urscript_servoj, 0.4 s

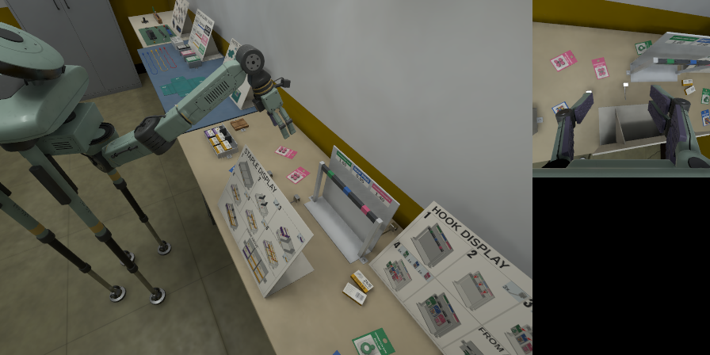R joints 36 119 -75 46 -87 99 -7, 895 -118 329, 38 -7 -92, 31 -93 20, 87. Torso joints 618. Base. Camera 759 -827 847, 8 68 -73, 99 -13 -2
servoj([0.6369, 2.0791, -1.3139, 0.8019, -1.5215, 1.7289, -0.1248])
rq_move(69)
set_torso([0.618])
set_base([0.000, 0.000, 0.0000])

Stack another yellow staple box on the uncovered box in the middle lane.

servoj([0.6359, 2.0788, -1.3142, 0.8008, -1.5217, 1.7287, -0.1255])
set_base([0.026, -0.070, -0.0033])
